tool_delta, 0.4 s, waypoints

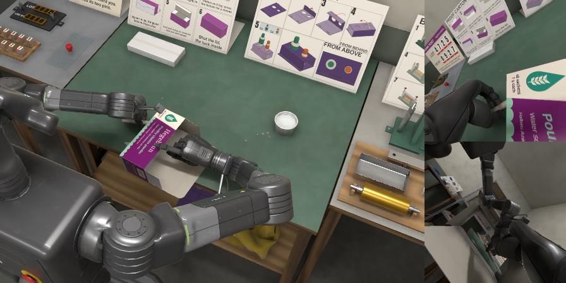R -99 1125 786, -66 55 51, -63 -78 1, 0, tips 32 78 95, 28 110 121, 5 40 64, -10 38 59, -22 37 54. L -215 1145 917, 0 100 0, -5 0 -100, 8, tips 16 -34 125, 24 -58 125, 6 -58 124, -10 -42 56, -22 -42 51. Base. Camera 1976, 1 81 59, 100 -1 0

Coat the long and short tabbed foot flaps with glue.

R501496502502500499500t500500501i500487504m500500500r500500500l500500500 L501492498500500500492t501490497i499504499m500504498r500501501l501501501 B500500500
